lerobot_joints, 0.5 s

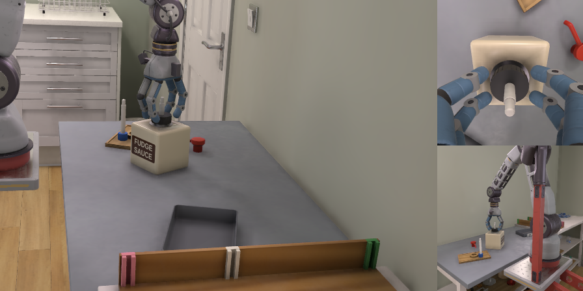R joints 0 9 127 0 43 -32, 709 0 141, 0 0 -100, 84 54 0, 50, tips 18 -33 147, 18 33 146, -18 33 147, -18 -33 147. Torso joints 306. Camera 424 -1521 600, 26 91 -33, 96 -25 7
{"j1.pos": 0.0, "j2.pos": 9.4, "j3.pos": 127.1, "j4.pos": -0.1, "j5.pos": 43.5, "j6.pos": -32.4, "grip.pos": 40, "thumb_x.pos": 18.4, "thumb_y.pos": -33.1, "thumb_z.pos": 146.9, "index_x.pos": 18.4, "index_y.pos": 33.1, "index_z.pos": 146.4, "middle_x.pos": -18.4, "middle_y.pos": 32.9, "middle_z.pos": 146.6, "ring_x.pos": -18.4, "ring_y.pos": -32.9, "ring_z.pos": 146.7, "t1.pos": 306.5}

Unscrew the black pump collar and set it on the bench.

{"j1.pos": 0.1, "j2.pos": 9.4, "j3.pos": 127.3, "j4.pos": 0.0, "j5.pos": 43.1, "j6.pos": 27.5, "grip.pos": 40, "thumb_x.pos": 18.6, "thumb_y.pos": -33.6, "thumb_z.pos": 146.9, "index_x.pos": 18.4, "index_y.pos": 33.1, "index_z.pos": 146.7, "middle_x.pos": -18.4, "middle_y.pos": 33.5, "middle_z.pos": 146.7, "ring_x.pos": -18.4, "ring_y.pos": -33.3, "ring_z.pos": 146.8, "t1.pos": 306.5}
